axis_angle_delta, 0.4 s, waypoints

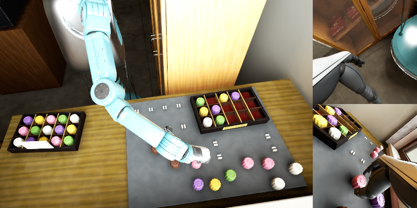R 267 -763 868, 0 0 -100, 96 -28 0, 29, tips 15 16 124, 15 77 126, 6 43 74. L 40 350 493, -34 0 -94, -94 0 34, 96, tips 15 12 123, 21 -106 124, 4 -106 125. Base. Camera 78 -991 1642, 13 57 -81, 95 -31 -6

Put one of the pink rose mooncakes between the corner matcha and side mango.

right position: 0.0 0.0 -0.5; rotation: -0.81 -0.58 0.08 0.1; gripper: 2.9; thumb: 0.0 0.0 0.0; index: 0.0 0.0 0.0; middle: 0.0 0.0 0.0
left position: 0.0 0.0 0.0
base: 0.0 0.0 0.0
